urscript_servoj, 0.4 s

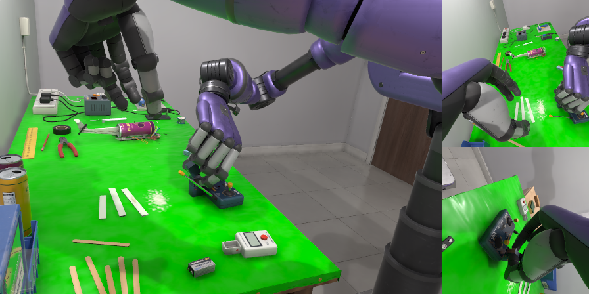R joints 27 49 -31 124 72 -61 -64, 644 -234 40, 52 11 -85, -16 99 3, 1, tips 30 62 195, 32 98 198, 11 79 110, -17 75 97, -39 73 89. L joints 88 4 -64 53 100 -81 -17, 819 -111 289, -35 -9 -93, -33 94 4, 73, tips 27 -32 217, 41 -131 219, 11 -132 219, -17 -71 115, -37 -68 104. Torso joints 413. Camera 935 549 443, -39 -86 -33, -92 38 10
servoj([0.4662, 0.8586, -0.5464, 2.1583, 1.2485, -1.0661, -1.1151]) # right
rq_move(254) # right
set_thumb([0.030, 0.062, 0.195]) # right
set_index([0.032, 0.098, 0.198]) # right
set_middle([0.011, 0.079, 0.110]) # right
set_ring([-0.017, 0.075, 0.097]) # right
set_little([-0.039, 0.073, 0.089]) # right
servoj([1.5411, 0.0662, -1.1167, 0.9202, 1.7460, -1.4060, -0.2938]) # left
rq_move(144) # left
set_thumb([0.027, -0.032, 0.217]) # left
set_index([0.041, -0.131, 0.219]) # left
set_middle([0.011, -0.132, 0.219]) # left
set_ring([-0.017, -0.071, 0.115]) # left
set_little([-0.037, -0.068, 0.104]) # left
set_torso([0.413])

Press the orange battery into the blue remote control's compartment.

servoj([0.4594, 0.8583, -0.5485, 2.1572, 1.2412, -1.0588, -1.1176]) # right
rq_move(255) # right
set_thumb([0.032, 0.075, 0.189]) # right
set_index([0.034, 0.084, 0.191]) # right
set_ring([-0.018, 0.075, 0.098]) # right
set_little([-0.038, 0.073, 0.089]) # right
servoj([1.5417, 0.0650, -1.1167, 0.9173, 1.7463, -1.4069, -0.2951]) # left
rq_move(145) # left
set_middle([0.011, -0.131, 0.218]) # left
set_ring([-0.017, -0.070, 0.115]) # left
set_little([-0.036, -0.069, 0.104]) # left
